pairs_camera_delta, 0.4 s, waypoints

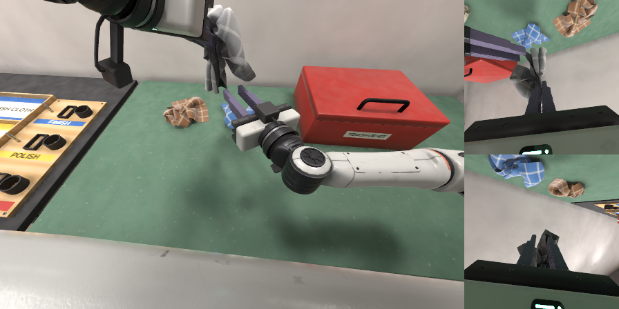R 6 -154 410, -43 -70 58, -90 35 -25, 29. L -50 -231 330, 31 -33 89, -93 -30 21, 4. Base. Head 6 54. Camera 1269, 0 -58 -81

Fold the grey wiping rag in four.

R: position x=+0 y=+0 z=+0 | L: position x=+2 y=+2 z=-2 rotation rx=+0.0 ry=+0.0 rz=-0.1 grip=-4 | base forward=+0 left=+0 turn_left=+0.0
